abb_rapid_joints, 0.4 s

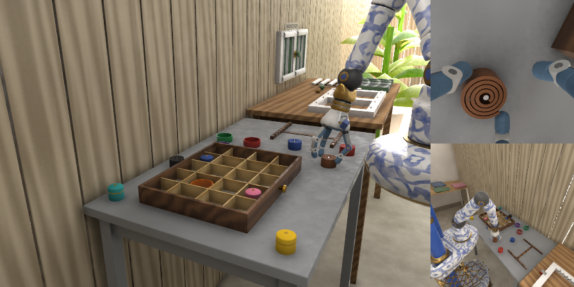R joints 78 38 33 139 -10 9 -22, 319 -172 40, 23 20 -95, 92 -35 15, 69, tips 0 -42 147, 37 21 146, -36 21 147. Torso joints 569. Base. Camera 402 977 458, 22 -92 -32, -97 -23 -2
MoveAbsJ [78.2,37.7,32.8,138.5,-9.9,9.0,-21.6], vmax, fine, tool0;
g_MoveTo 68.7;
Set_thumb [0.0,-42.5,146.7];
Set_index [37.1,21.0,146.3];
Set_middle [-36.3,21.1,146.8];
Set_torso [568.6];
Set_base [0.0,0.0,0.0];

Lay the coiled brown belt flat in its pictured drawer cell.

g_MoveTo 44.3;
Set_thumb [0.0,-35.7,146.7];
Set_index [31.6,18.2,146.4];
Set_middle [-30.1,17.1,146.8];
Set_base [0.1,-0.1,0.0];
